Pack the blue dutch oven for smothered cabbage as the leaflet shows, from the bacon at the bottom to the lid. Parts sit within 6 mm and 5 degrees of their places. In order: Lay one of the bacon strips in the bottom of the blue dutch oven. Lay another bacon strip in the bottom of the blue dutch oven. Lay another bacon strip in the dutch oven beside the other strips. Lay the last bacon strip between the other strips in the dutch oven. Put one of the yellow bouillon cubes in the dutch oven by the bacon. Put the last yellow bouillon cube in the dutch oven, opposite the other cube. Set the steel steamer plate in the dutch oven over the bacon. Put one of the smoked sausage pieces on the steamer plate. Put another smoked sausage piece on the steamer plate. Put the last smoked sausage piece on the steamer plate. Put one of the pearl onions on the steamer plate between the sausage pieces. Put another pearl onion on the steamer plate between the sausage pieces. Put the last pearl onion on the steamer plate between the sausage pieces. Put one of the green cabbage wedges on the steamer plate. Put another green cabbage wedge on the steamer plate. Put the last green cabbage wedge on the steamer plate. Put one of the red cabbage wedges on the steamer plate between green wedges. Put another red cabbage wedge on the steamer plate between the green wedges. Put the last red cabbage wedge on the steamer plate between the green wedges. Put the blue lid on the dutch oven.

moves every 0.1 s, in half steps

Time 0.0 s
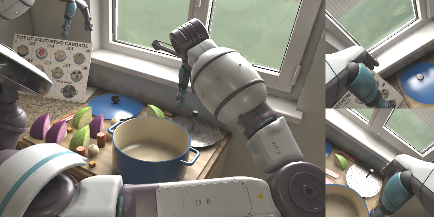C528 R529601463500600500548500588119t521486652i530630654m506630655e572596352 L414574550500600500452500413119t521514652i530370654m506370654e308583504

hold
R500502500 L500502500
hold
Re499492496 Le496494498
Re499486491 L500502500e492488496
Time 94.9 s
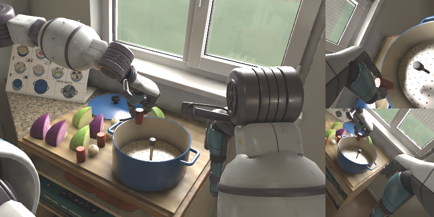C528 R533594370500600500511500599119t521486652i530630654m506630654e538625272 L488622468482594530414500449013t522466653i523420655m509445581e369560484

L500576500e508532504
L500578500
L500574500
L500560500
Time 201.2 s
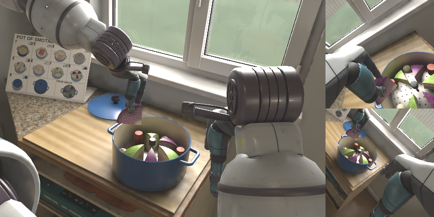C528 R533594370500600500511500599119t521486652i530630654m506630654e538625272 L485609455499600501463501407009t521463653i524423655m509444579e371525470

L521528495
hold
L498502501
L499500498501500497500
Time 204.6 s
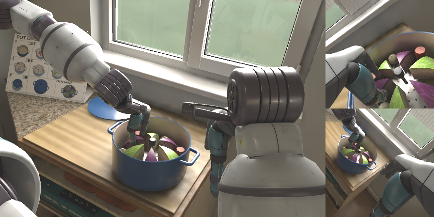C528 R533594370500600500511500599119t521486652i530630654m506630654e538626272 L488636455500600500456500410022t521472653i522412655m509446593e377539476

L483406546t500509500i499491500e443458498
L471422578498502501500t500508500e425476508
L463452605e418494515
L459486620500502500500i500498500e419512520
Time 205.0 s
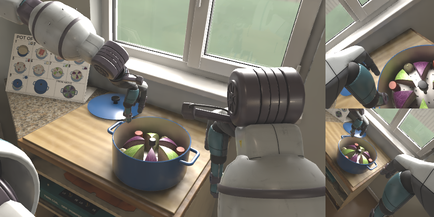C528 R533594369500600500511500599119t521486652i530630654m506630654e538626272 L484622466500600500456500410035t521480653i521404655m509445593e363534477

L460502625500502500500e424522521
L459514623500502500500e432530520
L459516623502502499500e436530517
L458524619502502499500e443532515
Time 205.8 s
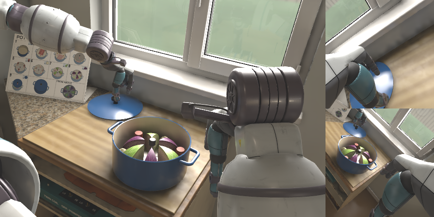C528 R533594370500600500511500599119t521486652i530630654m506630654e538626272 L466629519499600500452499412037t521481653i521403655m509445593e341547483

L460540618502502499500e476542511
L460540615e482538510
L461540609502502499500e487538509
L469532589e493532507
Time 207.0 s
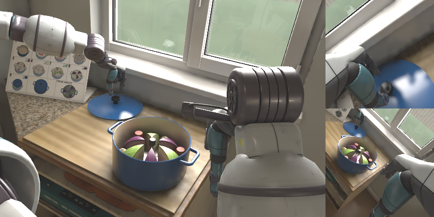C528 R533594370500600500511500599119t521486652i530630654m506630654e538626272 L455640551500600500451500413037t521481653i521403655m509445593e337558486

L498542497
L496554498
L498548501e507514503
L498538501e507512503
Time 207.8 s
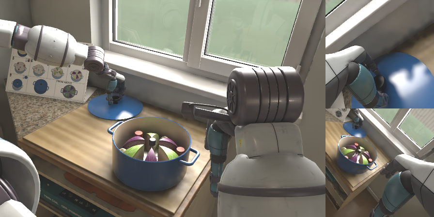C528 R533594370500600500511500599119t521486652i530630654m506630654e538626272 L454653551500600500451500413037t521481653i521403655m509445593e338564487

Lt500498500i500502500
Lt500494500i500506500
Lt500491500i501509500
Lt500489500i501510500
Lt500490500i501510500
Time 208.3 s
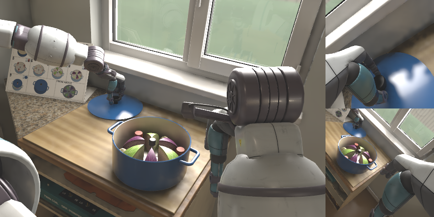C528 R533594370500600500511500599119t521486652i530630654m506630654e538626272 L454653551500600500451500413024t521473653i522412655m509445593e338564487

Lt500495500i501511500
L500500500t500501500i500502500
Lt501490498i502511497m500500498
Lt502478494i503521493m500501496
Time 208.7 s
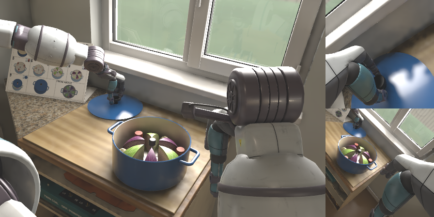C528 R533594370500600500511500599119t521486652i530630654m506630654e538626272 L454653551500600500451500413020t521471653i523416655m509445592e338564487

Lt503471491i505528490
Lm500500496
Lt503471492i505528491m500500496
Lm500500496
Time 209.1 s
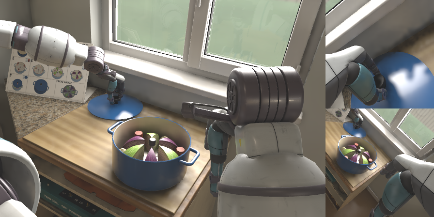C528 R533594370500600500511500599119t521486652i530630654m506630654e538626272 L454653551500600500451500413016t522469653i524418654m509446587e338564487

Lm500500496
hold
Lm500500496
L502488499
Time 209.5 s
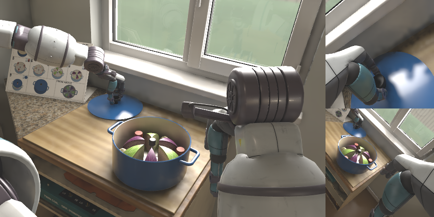C528 R533594370500600500511500599119t521486652i530630654m506630654e538626272 L454653551500600500451500413016t522469653i525418654m509446582e338564487

L502478499
L504456495m500499498
L505426487e493462493
L513400467e495444489
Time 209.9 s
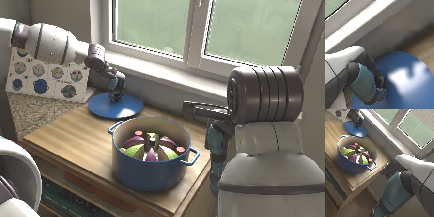C528 R534594371500600500511500599119t521486652i530630654m506630654e538626272 L455648550500600500451500413017t521469653i525418655m509445579e337561487

L522380441
L534386418
L541404404e513446486
L545426396e523450487
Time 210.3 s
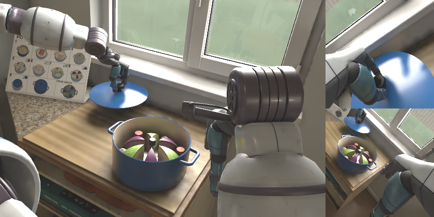C528 R533594370500600500511500599119t521486652i530630654m506630654e538626272 L461629536500600501451501413017t521469653i525418655m509445579e337550484

L547430392e529448485
L548430389e533450485
L546434388e537454484
L548440387e544454482
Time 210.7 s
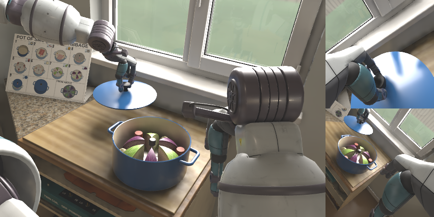C528 R533594370500600500511500599119t521486652i530630654m506630654e538625272 L470618515500600501451501413017t521469653i525418655m509445579e343541481

L548446387e552456481
L550454385e554458480
L550462383e560462478
L550468383501500502500e565464477
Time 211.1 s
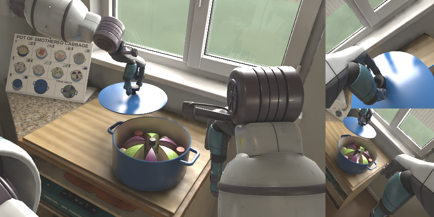C528 R533594370500600500511500599119t521486652i530630654m506630654e538625272 L481610492500600501451501413017t521469653i525418655m509445579e353533478

L549476381e571468476
L552480382e574472473
L551486380e576474469
L550492383e579476467
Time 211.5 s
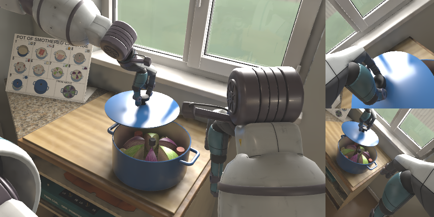C528 R533594370500600500511500599119t521486652i530630654m506630654e538625272 L491609468499600501451501413017t521469653i525418655m509445579e368528472

L549498384e581500476
L538514403e570530493
L526528436e552536501
L512522472e529520500
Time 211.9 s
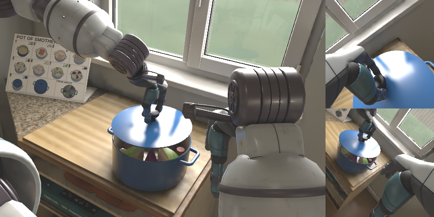C528 R534594370500600500511500599119t521486652i530630654m506630654e538625272 L500613448499600501451500413017t521469653i525418655m509445579e383531470

L502506492e511504498
L496492498
hold
hold
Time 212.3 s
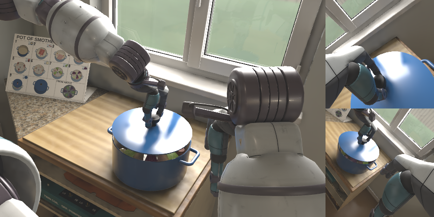C528 R533594370500600500511500599119t521486652i530630654m506630654e538626272 L500615447499600501451500413017t521469653i525418655m509445579e384532470

hold
hold
L500504500
L500516500e507512503
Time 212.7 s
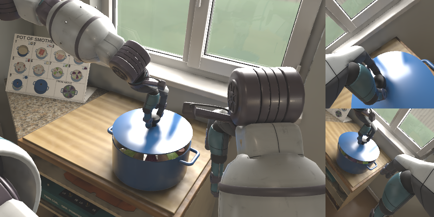C528 R534594370500600500511500599119t521486652i530630654m506630654e538626272 L500616447500600501451500413017t521469653i525418655m509445579e384533470

L499522498e509516503
L501516497499500498500e504508502
L501510497e506508501
L499516498t502478494i502521493m500499500e503504501
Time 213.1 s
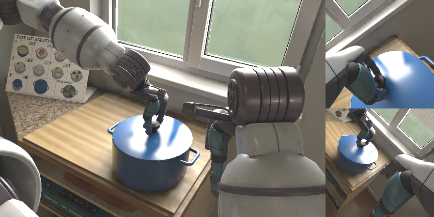C528 R534594370500600500511500599119t521486652i530630654m506630654e538626272 L501622447500600500451500413017t521469653i525418655m509445579e386536471

L497510499t500493498i500507498m500499500
Lt500501500i501500500m500501500
Li500499500m500501500
Lt500501500
Lt500501500i499500500
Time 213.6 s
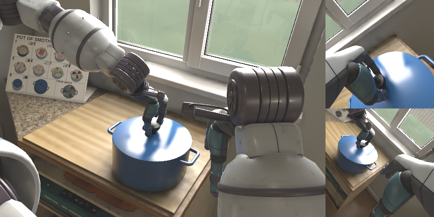C528 R533594370500600500511500599119t521486652i530630654m506630654e538626272 L501623447500600500451500413020t521471653i525416655m509445579e386536471

Lt500503500i500498500
Lt501507500i499493500m500500504
Lt500508500i497488499m500500507
Lm500502509
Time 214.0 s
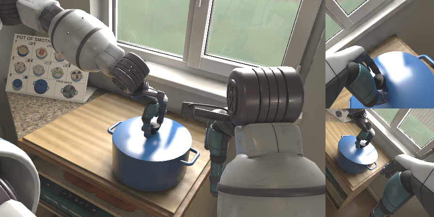C528 R533594370500600500511500599119t521486652i530630654m506630654e538626272 L501623447500600500451500413031t521478653i523407654m509446584e386536471

Lt500503500i498495500m499500508
Lm499500506
Lm500499504
hold
hold
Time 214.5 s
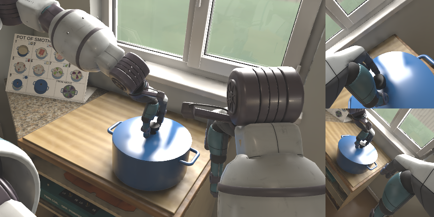C528 R533594370500600500511500599119t521486652i530630654m506630654e538626272 L501623447500600500451500413035t521480653i521404655m509446592e386536471

L493478497
L482454491
L452436480e456458496
L423434466e437450497
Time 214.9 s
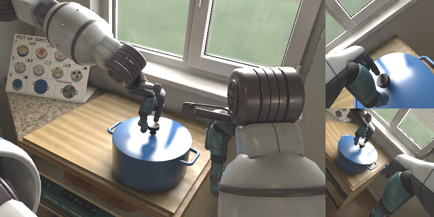C528 R534594370500600500511500599119t521486652i530630654m506630654e538626272 L496616445500600500451500413035t521480653i521404655m509446592e381532471

L403438458e424450499
L393446454e420458500
L393450455e421476506
L397454457e426504517
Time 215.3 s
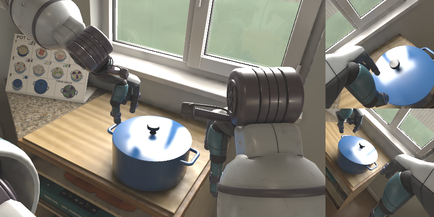C528 R533594370500600500511500599119t521486652i530630654m506630654e538626272 L476604436501600501451501413035t521480653i521404655m509446592e365524471

L417462465
L439476474
L468486486
hold
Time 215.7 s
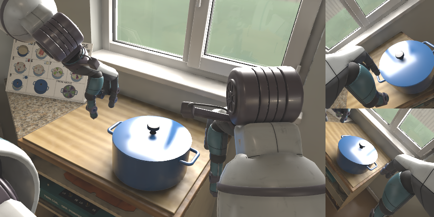C528 R533594370500600500511500599119t521486652i530630654m506630654e538626272 L463598431501600500451501413035t521480653i521404655m509446592e355524473

hold
L503502501499500503500
hold
hold
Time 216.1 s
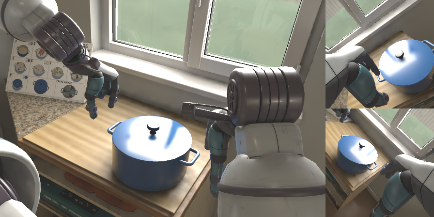C528 R533594370500600500511500599119t521486652i530630654m506630654e538626272 L463598431500600500451500413035t521480653i521404655m509446592e356523472

hold
hold
hold
hold
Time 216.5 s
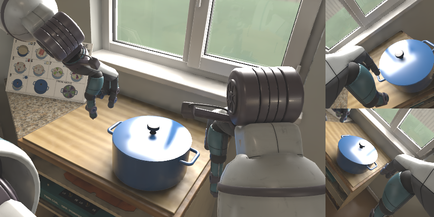C528 R533594370500600500511500599119t521486652i530630654m506630654e538626272 L463598431500600500451500413035t521480653i521404655m509446592e356523472

hold
hold
hold
hold
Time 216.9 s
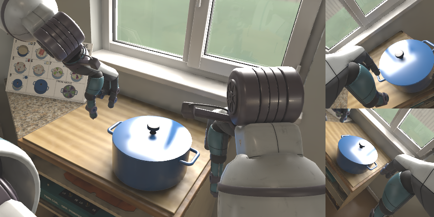C528 R533594370500600500511500599119t521486652i530630654m506630654e538626272 L463598431500600500451500413035t521480653i521404655m509446592e356523472

done
